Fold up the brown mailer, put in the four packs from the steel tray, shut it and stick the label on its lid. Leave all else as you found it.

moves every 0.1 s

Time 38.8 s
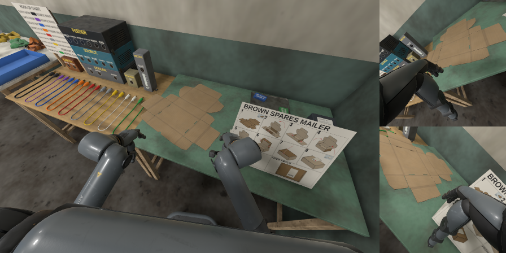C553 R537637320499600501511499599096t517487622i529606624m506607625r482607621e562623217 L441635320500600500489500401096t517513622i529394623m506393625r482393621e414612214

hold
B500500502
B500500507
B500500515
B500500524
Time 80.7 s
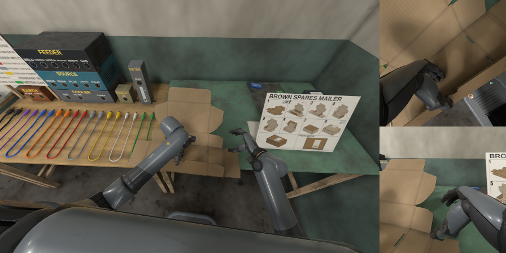C553 R552648340442571539521466592076t517500623i528593625m506593624r483593621e571620210 L484662320494581442491441420058t517491624i527417625m506415625r484415621e430620259

Lt501497501i502483499
R498501504 Lt501497500i502483498
Li502482498
hold
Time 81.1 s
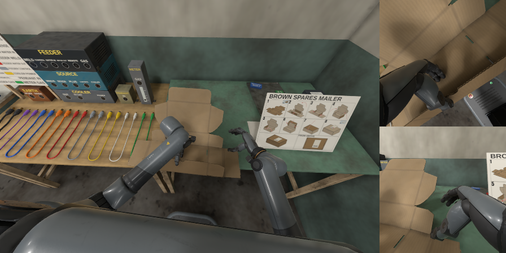C553 R552648341442571539520466592076t517500623i528593625m506593624r483593621e571620211 L484662320494581441491441420059t517491624i527417625m506415625r484415621e430620259

R499502502
Li502482498
Rt500501500i500499500m500499500r500499500 Li502481498
R501503513499501500500
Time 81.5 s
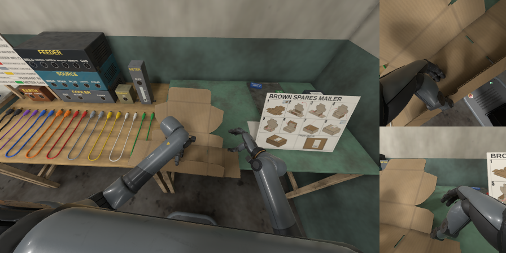C553 R552649341442571539521466592075t517501623i528593624m506593624r483593621e571620211 L484662320494581441491441420059t517491624i527417625m506415625r484415621e430621260

R503507529498504500500
R504510543498506499500m500499500e494508538
R504512551497508499500e502505545
R495512547497506505500e506501542 Li502481498m500495502
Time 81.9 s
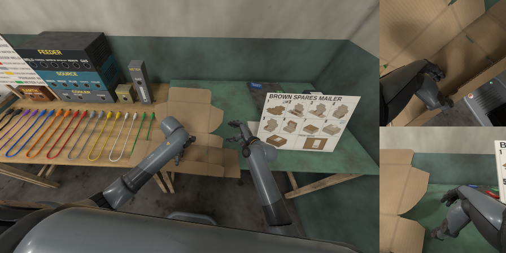C553 R553652359445572542529470591074t517501623i528592624m506592624r483592621e570623226 L485661320494581441490441420060t517492624i527416625m506415625r484415621e430620259

R480511535497503514500e503499534
R474509521497500517500e500499522 Lt501496499i502480497
R475506510498499515500e501499512
R484504504499499510500e502499505
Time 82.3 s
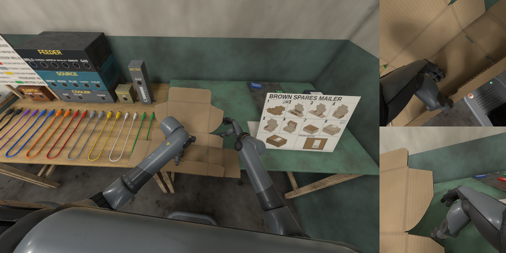C553 R542655366430559539534480592074t517501623i528592624m506592624r483592621e571622237 L485662320494581441490441420060t517492623i527416624m506415625r484415621e430621259

R493502502
Li502480498
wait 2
Lt500496501
R500502502 Li502479498
R500503502
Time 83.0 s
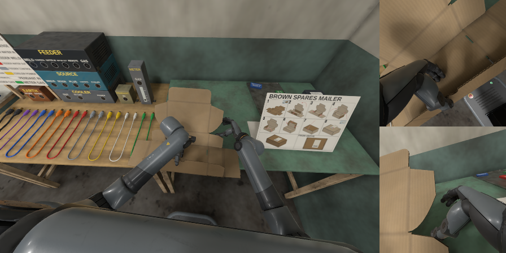C553 R542655366429558539534481592074t517501623i528592624m506592624r483592621e571622237 L484662320494581442490441420059t517491624i527416624m506415625r484415621e430621259

hold
Lm500495501
hold
hold
R497503488498497503500t500502500i500499500r500497500
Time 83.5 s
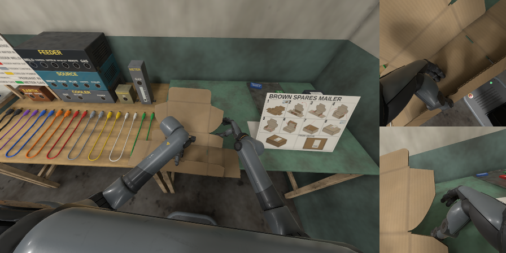C553 R541655366428558538534481592074t517501623i528592624m506592624r483592621e571622237 L485662320494581441491441420059t517491624i527416625m506415625r484415621e430621259

R494504475496494506500t500507500i500496500m500498500r500495500
R491505470495492508500t501516501i499491501m500495500 Li502478497m500495500
R487505472494490509500t501518500i499489501m500493500r500495500
R482506475494489510500t501524497i499485499m500490499
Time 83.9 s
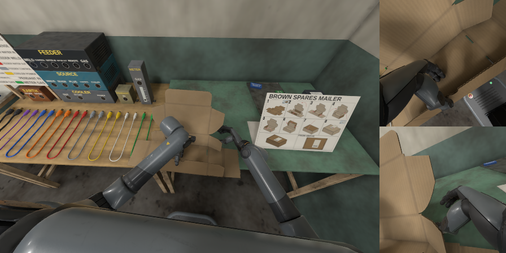C553 R537657352418551524523492597048t517519624i527582625m506586624r484586621e581619230 L484662320494581441491441420059t517491624i527416625m506415625r484415621e430621260

R477505479495489510500i499487498m500490499r501494500
R475504485495490509500t499488500i500502499m500497500r500496500
R476503491496492506500t499483502i500503501m500497501r501494500 Lt500497499i502478497
R478503495498496503500t500479503
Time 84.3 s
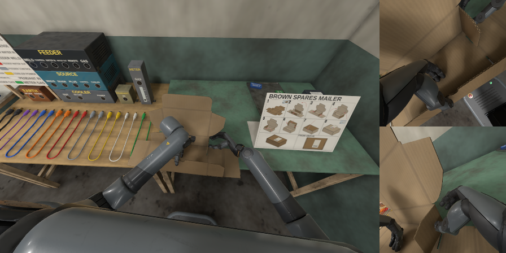C553 R526658345410542510511499599045t516517623i526578625m506579624r484580621e586617231 L484662320494581441491441420060t517491623i527416625m506415625r484415621e429621259

R482502498t501496501i500497500r500498500
R486501500t501500500i500499500m500498500r500495500 Li502477497
R489501502t501509499i500497499r501494500
R490502503t501517497i499492499m500497499
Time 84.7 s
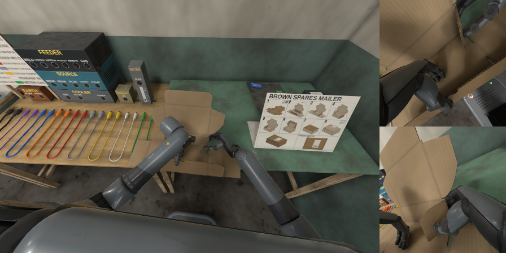C553 R521658344410542510511500599043t517517623i526576624m506577625r485574621e584619230 L484662320494581441491441420060t517491623i527416624m506415625r484415621e429621259

R491502503t502526494i499486497m500494498 Lt501496500
R492501502t502525494i499485497m500494498
R494501502t502519495i499484497m500492499r500498500 Lt501498501i502475497m500494501r500499500
R495502502t501510497i499487497m500492499r501494500 L496513498496499502500t500501501i503472495m500491500r500496500
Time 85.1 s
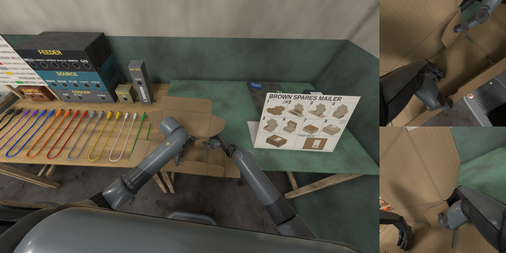C553 R518658344410542510511500599007t518541618i525562622m506568623r485572621e582619231 L484661320494581441491441420061t517492623i527416625m506414625r484414621e429621259

R495502502t500507498i499488497m500493499r501492500 L496511499497499502500t500499501i503474496m500493500r500499500
Rt500507498i499490497m500494499r501492500 L496510501t500504500i503468493m500487499r499494500
Rt500508498i499490497m500496500 L496509502498499502500t501502500i503471494m500490500r500498500
Rt501509497i499489497m500496500r500496500 L495509501501499501500t501508500i504465491m500484499r499493500
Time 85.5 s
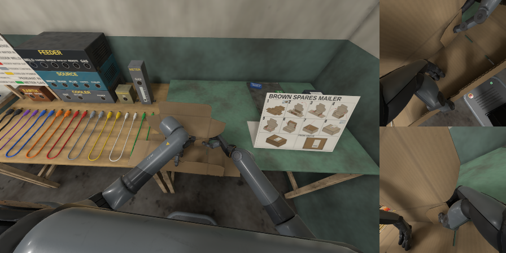C553 R518658344410542510511499599002t517542619i525560622m506562622r486563621e581620231 L484661320494581442491442419070t517497624i527412625m506409624r484410621e429621259

Rt501507498i499492498m500498500r500498500 L495510498504499500500t500503500i503469492m500489500r500498500
R500503500t501502499i500497499m500500499r500501500 L495511495506499500500t500508499i504465489m500484499r499493500
R502503499t500501499i500499499m500500499r500501500 L495513492506499501500r500496500
R504503499t500500499i500500499m500500499r500501500 L495514491507499501500t500508499i504466487m500482499r499492500
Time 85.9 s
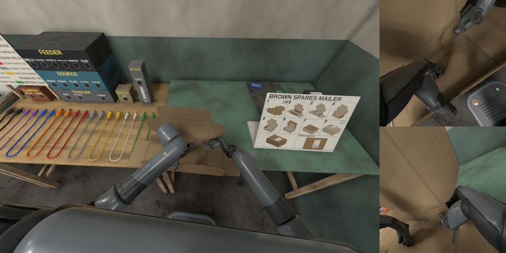C553 R518658344410542510511499599004t517541619i525561622m506563622r486564621e582619231 L484661317496588453490453412091t517507623i529400624m506400624r483403621e426621253

R507502499t500501500r500499500 L494516491507499500500t499503500i503474490m500488499r500498500
R510502500t500501500i500499500m500499500r500500499 L494517491506499500500t500504499i502479489m500484498r499494500
R511502500t501499500i500501500m500501500r500502499 L494516489505499501500t500504498i500503502m500479497r499493499
R512501499t500488502i501509501m500509501r499511499 L495517491i499511507r499493499
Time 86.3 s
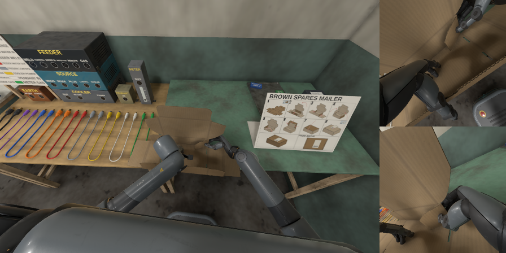C553 R522658342410542510511500599009t517539620i525564623m506565623r486566621e584619229 L483662314497595467489467406096t517514621i531378616m506395623r482395621e420620243

R514500499t500490502i500505501m500505501r499506500 L495518495497499501500t500502499i498515508m500479497
R521499499499500497500t500487502i501510501m500509501r499507500 Lt500499501i499512506
R527496497498499493500t500493502m500503501r500501500 Lt500498501m500480497
R534487487498499485500t500489502i501511501m500507501r500505500e517490478 Lt500496501
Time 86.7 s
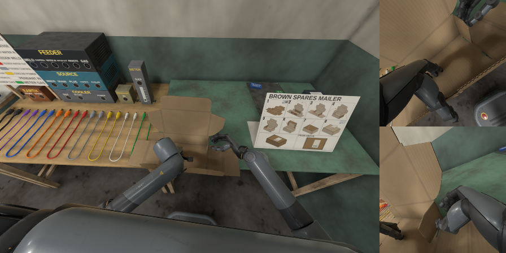C553 R532656340413549509510500599032t517525623i526575624m506574624r485574621e589616227 L483662314497595469490469405096t517516620i529392623m506394623r482393620e420620243

R537478476497499478500t500494501i500503500m500502500r500501500
R534476466496497477500t500490500i500505500m500507500r499506500 Lt501496501
R527480461496494481500t500490500i500505500m500508500r499508500 Lt501496502
R515488455495489486500m500506500 Lt501496502
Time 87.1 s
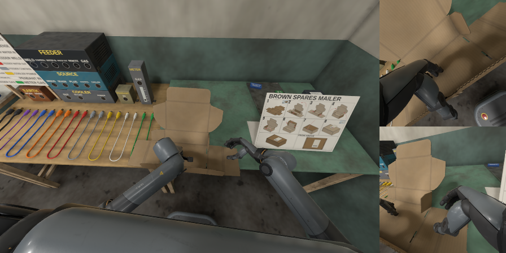C553 R546647323433574502504502600052t517513623i527582625m506582624r484582621e598608213 L483662314497595470490470405096t517512622i529393623m506394624r482393620e420620243

R504495449493485491500
R499497447493483494500t500498500r500501500 Lt500497500
R497498446493483495500
R497498446492483494500 Lt500499500
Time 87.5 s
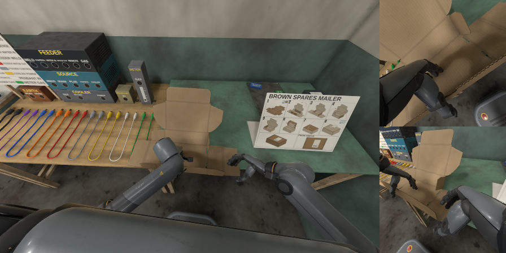C553 R547646298443580480482511598056t517511623i527583625m506583624r484584621e609593202 L483662314497595470490470405096t518509622i529393623m506394624r482393620e419620243

R497499448493485496500e512467480 Lt500499501
R493507462497496503500
R488516479502509509500 Lm500480496
R486521492505517513500 L495518499t500499500
